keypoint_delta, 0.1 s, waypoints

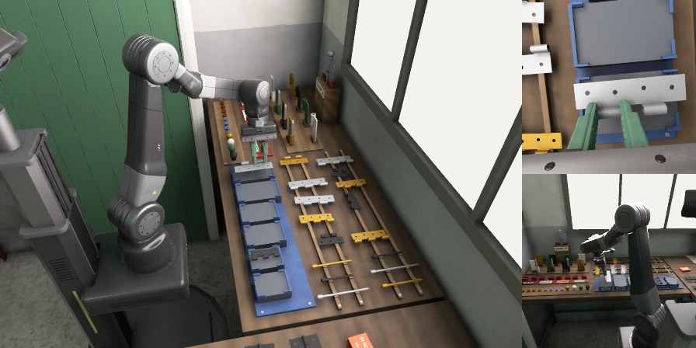R -16 805 1036, 4 96 -26, -98 0 -18, 24. Base. Camera 881, -1 64 77, 100 2 0

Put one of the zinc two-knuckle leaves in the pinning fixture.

R499510499477499496524499504 B500500500
